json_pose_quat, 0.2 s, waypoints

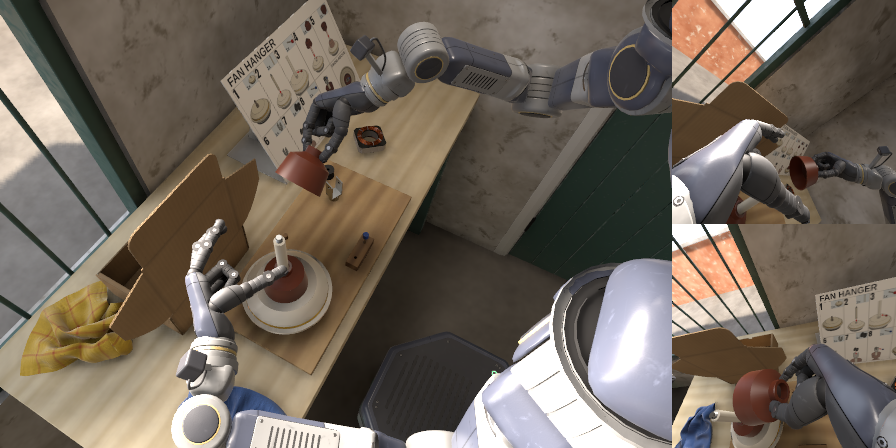R 501 -64 321, 3 74 -68, 92 -28 -27, 17, tips 15 23 124, 16 65 126, 6 45 63, -10 42 56, -22 41 51. L 477 169 343, -12 -99 0, -99 12 -2, 96, tips 15 12 123, 23 -106 124, 6 -106 125, -10 -40 66, -22 -39 60. Base. Camera 229 390 910, 24 -48 -84, -87 -48 3
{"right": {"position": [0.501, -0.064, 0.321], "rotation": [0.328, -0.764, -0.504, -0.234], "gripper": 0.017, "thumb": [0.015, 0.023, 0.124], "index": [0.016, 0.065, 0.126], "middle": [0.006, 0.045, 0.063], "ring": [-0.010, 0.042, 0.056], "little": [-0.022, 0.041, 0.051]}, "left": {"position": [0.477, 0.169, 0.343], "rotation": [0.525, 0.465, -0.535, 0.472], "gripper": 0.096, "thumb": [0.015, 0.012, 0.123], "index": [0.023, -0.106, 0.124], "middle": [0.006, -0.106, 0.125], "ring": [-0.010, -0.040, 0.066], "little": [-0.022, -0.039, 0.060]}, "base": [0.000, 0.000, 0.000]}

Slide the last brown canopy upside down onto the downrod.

{"right": {"position": [0.506, -0.039, 0.345], "rotation": [0.396, -0.729, -0.475, -0.293], "gripper": 0.001, "thumb": [0.016, 0.040, 0.120], "index": [0.017, 0.049, 0.121], "little": [-0.021, 0.040, 0.052]}, "left": {"position": [0.513, 0.125, 0.338], "rotation": [0.566, 0.419, -0.502, 0.501], "middle": [0.005, -0.106, 0.125], "ring": [-0.010, -0.040, 0.067]}}
